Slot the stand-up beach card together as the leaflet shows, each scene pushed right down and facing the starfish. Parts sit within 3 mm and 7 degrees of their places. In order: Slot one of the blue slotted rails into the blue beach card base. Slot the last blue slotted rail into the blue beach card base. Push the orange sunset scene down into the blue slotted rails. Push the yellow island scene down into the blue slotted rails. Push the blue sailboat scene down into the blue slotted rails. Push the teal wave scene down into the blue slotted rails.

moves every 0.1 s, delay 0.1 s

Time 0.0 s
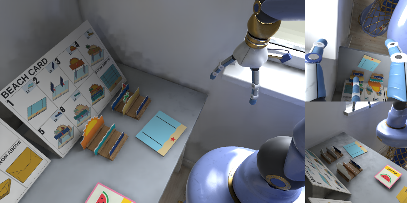C552 R566639376500600500429500429142t500418647i571541647m429541647e579539305

hold
R494503501500503500500t500506500i495497500m505497500
R486507503500507500500t500512500i490494500m510494500
R474512506500511500500t500511500i490494500m510494500
R464517508500516500500t500509499i491495499m509495499
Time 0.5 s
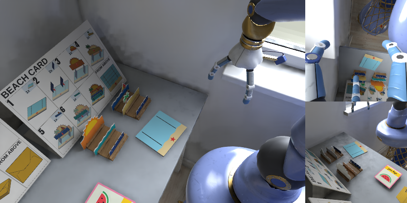C552 R562641377500600499424500434130t500427647i564536647m437536647e576539307

R457520509501520500500t500506500i491495500m509495500
R455521510501521500500t500505500i490495500m510495500
R455521510501520501500t500506500i490494500m510494500
R455521510501520501500t500507500i490494500m510494500
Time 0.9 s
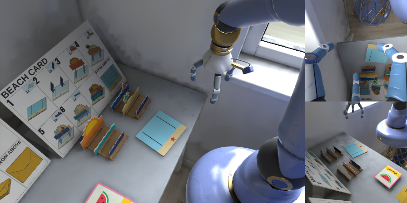C552 R544650381501600499409500458108t500435647i552530647m448530647e561540315

R455521510501521501500t500508500i490494500m510494500
R455521510501521501500t500508500i490494500m510494500
R454521510501520501500t500508500i490494500m510494500
R454521510501521501500t500508500i490494500m510494500e459520510
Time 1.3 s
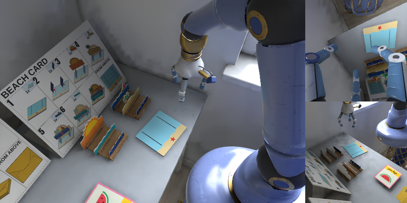C552 R524659385501600499401501488084t500444647i541523647m459523647e543546322

R454521510501521501500t500509500i489494500m511494500e460523508
R454521510501521501500t500510500i489494500m511494500e462524508
R456521509501521501500t500512500i489494500m511494500e465525507
R457521509501522502500t500512500i489494500m511494500e467526505
